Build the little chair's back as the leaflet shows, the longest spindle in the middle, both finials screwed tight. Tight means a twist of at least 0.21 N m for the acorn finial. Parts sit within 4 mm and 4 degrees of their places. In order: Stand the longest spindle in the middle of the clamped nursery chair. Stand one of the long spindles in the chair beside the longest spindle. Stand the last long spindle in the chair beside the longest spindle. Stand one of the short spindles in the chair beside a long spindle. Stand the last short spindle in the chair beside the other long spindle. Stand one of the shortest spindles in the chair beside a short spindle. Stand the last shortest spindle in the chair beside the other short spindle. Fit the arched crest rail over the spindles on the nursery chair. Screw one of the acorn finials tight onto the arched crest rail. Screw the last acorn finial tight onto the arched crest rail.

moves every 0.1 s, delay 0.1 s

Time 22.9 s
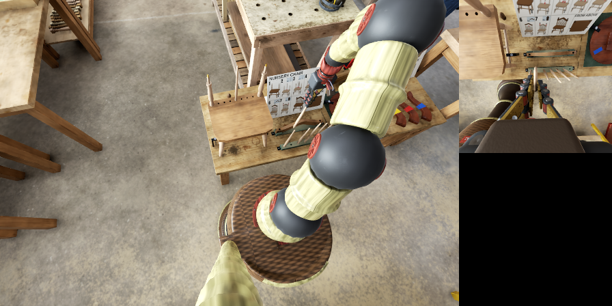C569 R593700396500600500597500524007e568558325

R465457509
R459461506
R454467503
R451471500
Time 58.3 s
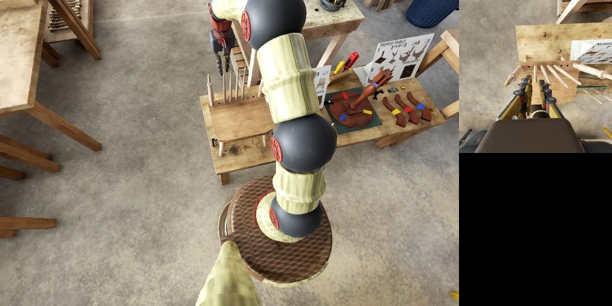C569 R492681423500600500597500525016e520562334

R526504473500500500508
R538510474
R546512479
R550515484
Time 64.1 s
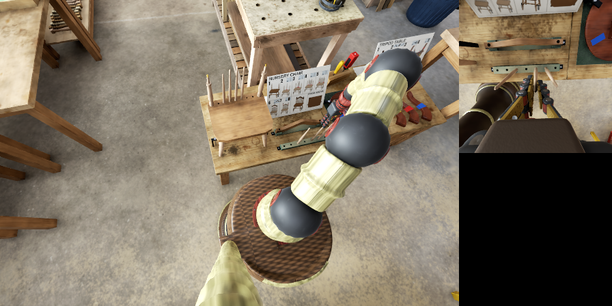C569 R635749392500600500597500524007e598597338

hold
hold
R499491499
R499483499
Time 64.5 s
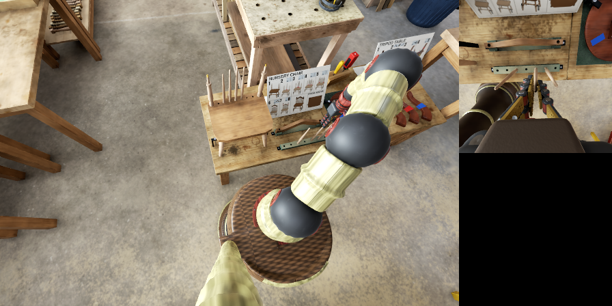C569 R635749392500600501597500524007e598597338

R499468501
R498457504
R496451514
R491451522
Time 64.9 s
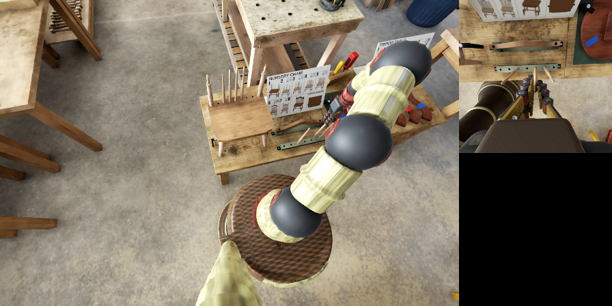C569 R634738393500600501597500524007e596589336

R486452527499500500500
R481453527
R475455525
R470457523
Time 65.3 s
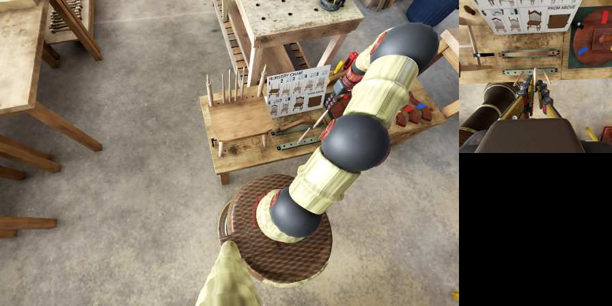C569 R629718404500600500597500524007e588579336

R464460519
R460463517
R456467514
R453470512
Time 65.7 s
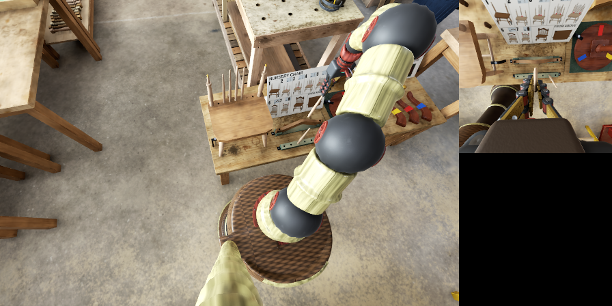C569 R614701413500600500597500524007e578570335

R450474510
R449476508
R448479505
R447481503
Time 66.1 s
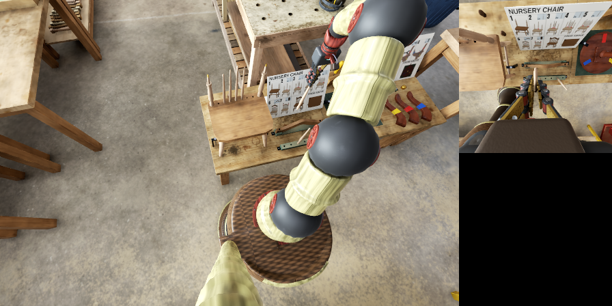C569 R594690417501600500597499524007e567562333

R446483502
R445484503
R445485503
R445485504
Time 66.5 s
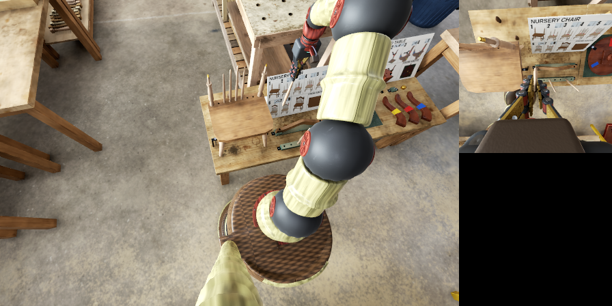C569 R571683419500600500597499524007e556557331

R446485506
R446486507
R446488510
R447490514
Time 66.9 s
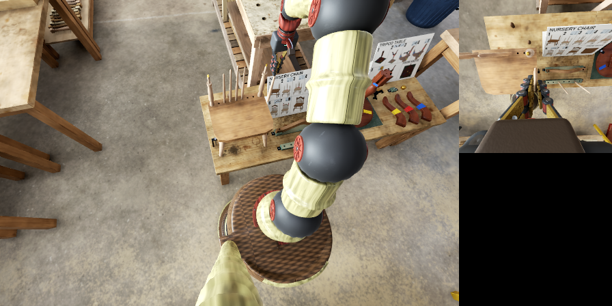C569 R548678421500600500597499524007e546555330

R453494518
R461498521
R475501519
R488502514
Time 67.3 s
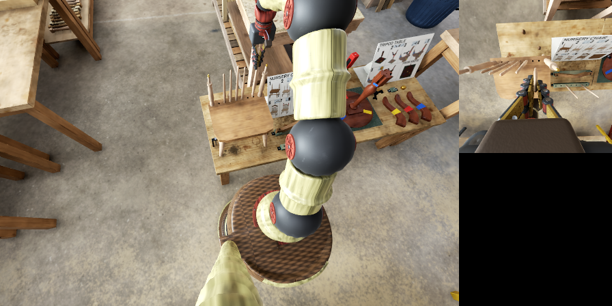C569 R528675429501600500597499524007e537559335

R498501507
hold
hold
hold
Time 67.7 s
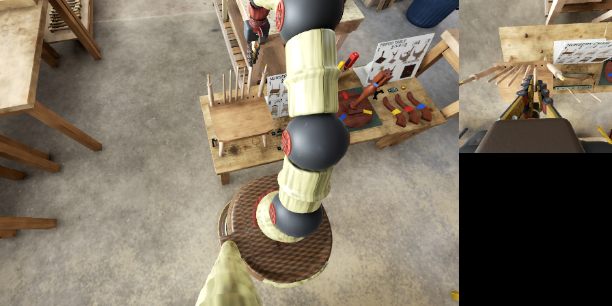C569 R525677432500600500597500524007e535561337

hold
hold
R501499499
R502499499
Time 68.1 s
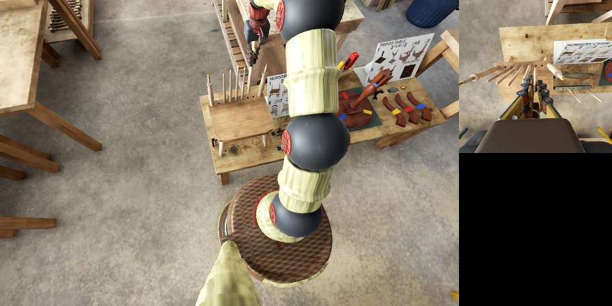C569 R525677433500600500597500524007e536562338

hold
hold
hold
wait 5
R500502499
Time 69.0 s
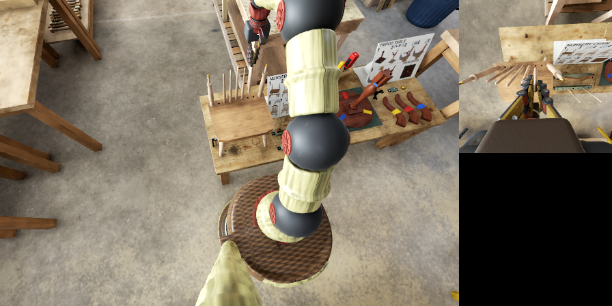C569 R525677433500600500597500524007e536562338

R500508500
R500517501
R500521502
R500521501
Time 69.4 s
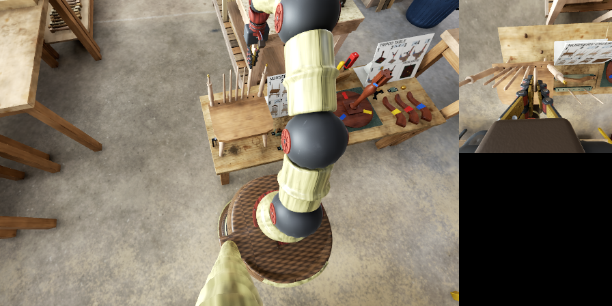C569 R525682433500600500597500524007e535564340

R501516500
R501513498
R501511497
R500509498
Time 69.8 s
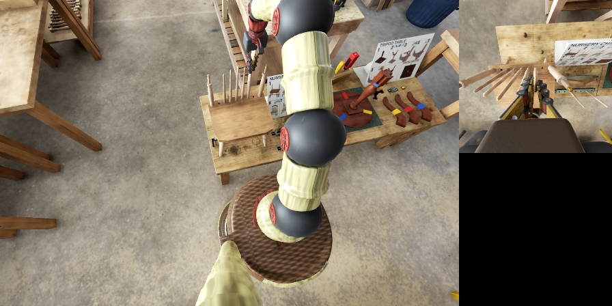C569 R525690434500600500597500524007e535568342

R500507499
R500503500
R501500499
hold
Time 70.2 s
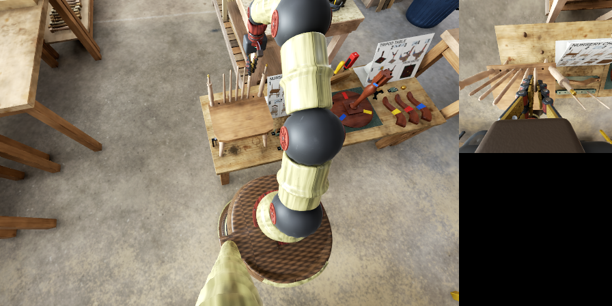C569 R525692434500600500597500524007e535569343

hold
R500500499500500500509
hold
hold
R501500498
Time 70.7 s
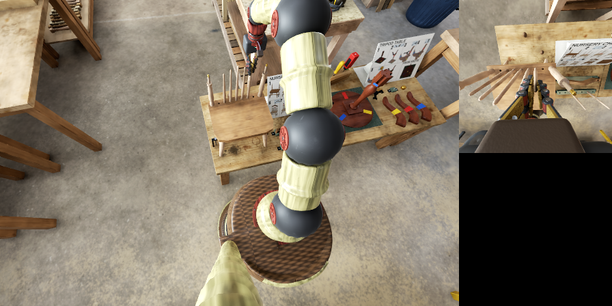C569 R525692434500600500597500524007e535569344

hold
hold
hold
hold
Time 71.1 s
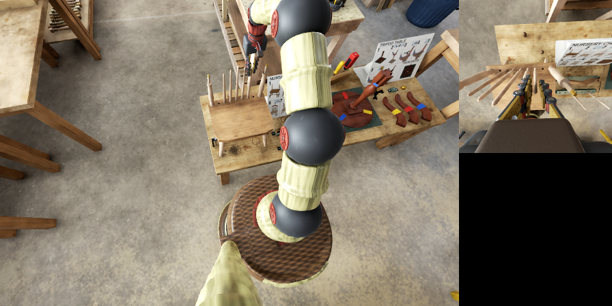C569 R525693434500600500597500524016e535569343

hold
hold
hold
hold
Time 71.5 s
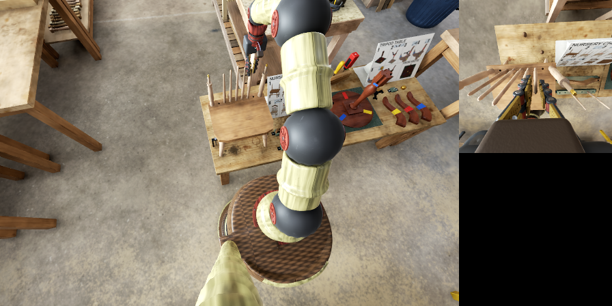C569 R525693434500600500597500524016e535569343

R500498498
hold
hold
hold
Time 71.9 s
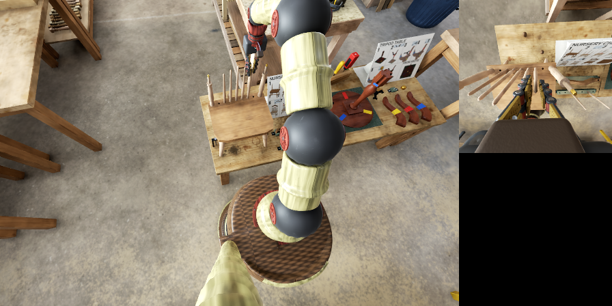C569 R525693433500600500597500524016e535569343

hold
hold
R501491499
R501483499
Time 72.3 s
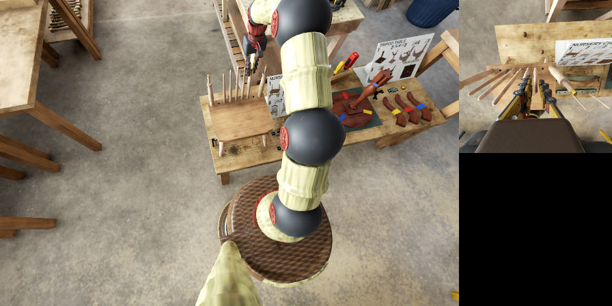C569 R525693433500600500597500524016e535569343

R500472499
R500467497
R501472495
R505485491500500500508
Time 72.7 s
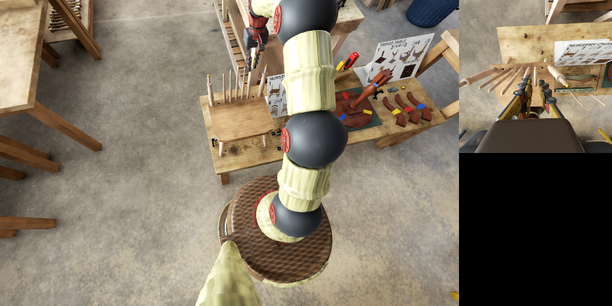C569 R525681433500600501597500524016e536563339

R513500485
R523509480
R533518476
R540522475
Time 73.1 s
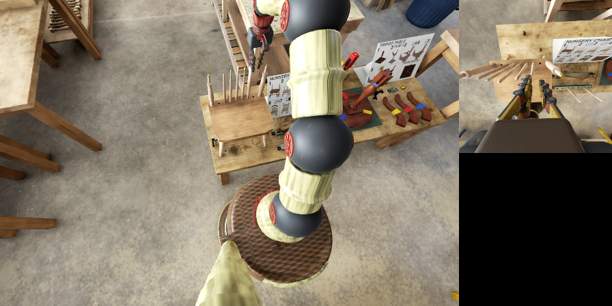C569 R530682428500600501597500524019e538560336

R544525475
R544525477
R543526477
R543526477
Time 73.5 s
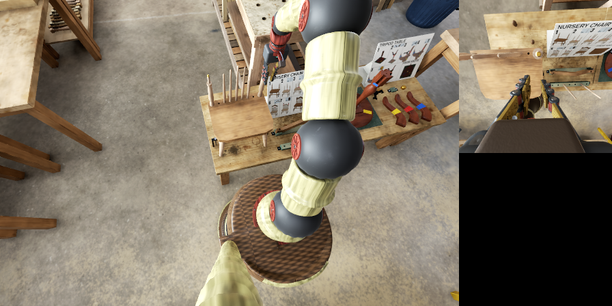C569 R548693419499600501597501524024e546560334

R543526477
R543526476
R543526476
R543526477
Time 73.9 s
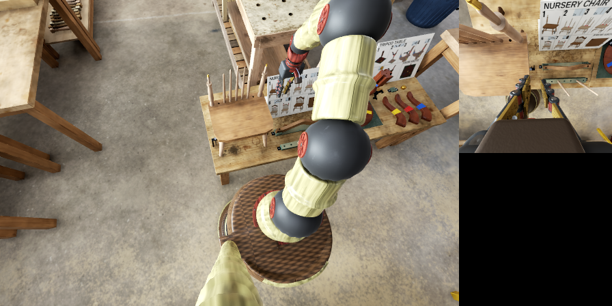C569 R569706408499600501597501524024e558564334

R543526477
R542526477
R542525477
R542525477
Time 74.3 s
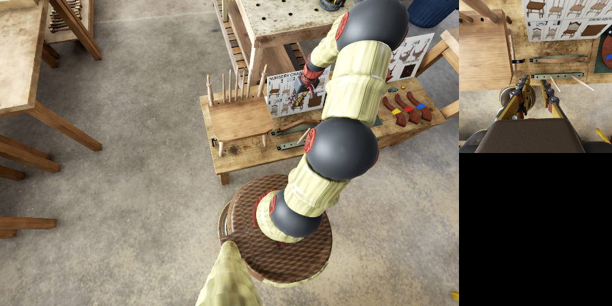C569 R585717400499600500597501524024e566568335

R542526477
R541527478
R537528480
R531527483
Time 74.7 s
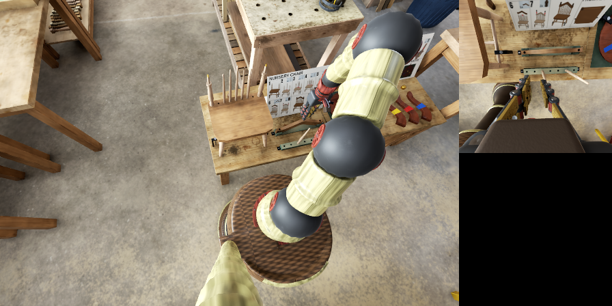C569 R605731390499600500597501524024e581577335

R519521489
R508514494
R502506498
hold
